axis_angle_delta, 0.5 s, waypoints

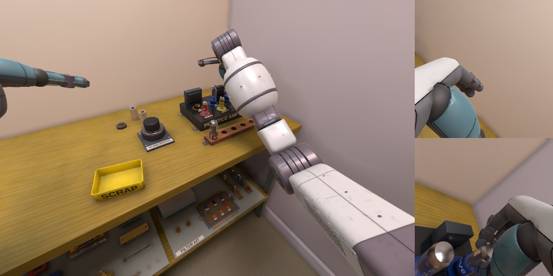R 1006 -318 123, 13 -28 -95, 93 -29 22, 18, tips 20 39 152, 33 78 154, 8 77 154. L 688 211 299, 85 -40 -34, -44 -90 -5, 119, tips 21 13 152, 30 -130 154, 6 -130 154. Base. Head -14 38. Camera 261 -21 416, 77 -20 -61, -25 -97 0

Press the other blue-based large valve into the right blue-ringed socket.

right position: 0.2 -0.1 -0.2; rotation: 0.04 1.00 0.00 0.7; gripper: 2.1; thumb: 0.0 -0.1 0.0; index: 0.0 0.1 0.0; middle: 0.0 0.1 0.0
left position: 0.2 -0.1 -0.1; rotation: 0.21 0.97 0.08 0.1
base: 0.0 0.0 0.0
